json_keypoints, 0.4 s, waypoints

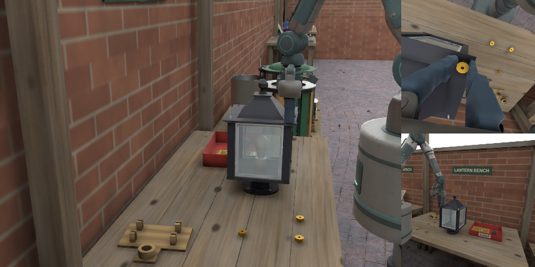R 396 -156 304, 0 -1 -100, -12 99 -1, 22. Base. Camera 169 1272 684, 34 -90 -29, -94 -35 -1
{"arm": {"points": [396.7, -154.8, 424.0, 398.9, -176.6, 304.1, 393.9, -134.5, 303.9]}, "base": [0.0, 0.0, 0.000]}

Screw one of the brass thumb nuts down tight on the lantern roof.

{"arm": {"points": [404.9, -159.7, 423.7, 391.1, -172.0, 303.5, 420.4, -146.7, 303.8]}, "base": [0.0, 0.2, 0.000]}
